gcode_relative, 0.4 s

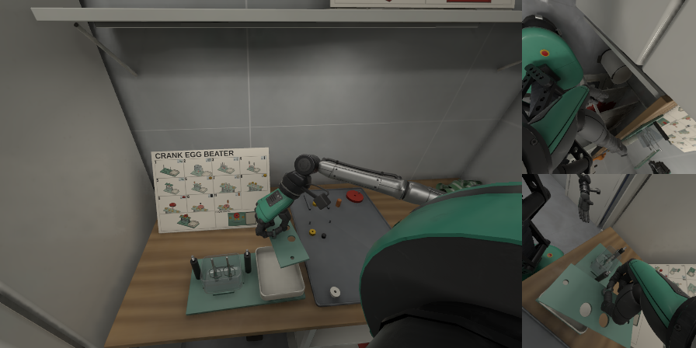R 361 -280 1025, -6 -5 -100, 28 96 -6, 0, tips 18 35 107, 19 53 108, 6 45 62, -10 43 56, -22 42 51. L 275 231 834, 37 -91 18, -12 15 98, 96, tips 15 12 123, 21 -106 124, 4 -106 125, -13 -107 122, -28 -104 102. Base. Head -34 36. Camera 75 -49 1502, 67 -45 -59, -56 -83 0

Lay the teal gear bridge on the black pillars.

T1 G91 G1 X17.5 Y26.8 Z0.9 A1.1 B0.1 C-16.6 S0.0
